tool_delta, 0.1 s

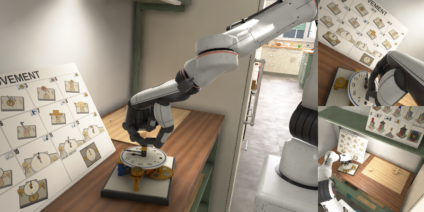R -17 299 627, -7 100 2, -88 -7 48, 0, tips 23 59 152, 28 72 155, 9 61 93, -14 58 83, -30 58 75. Camera 390, 2 29 96, 100 -7 0

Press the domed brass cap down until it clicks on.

R498498507501499500501t504514494i502487493m500501497r499502498l500501498
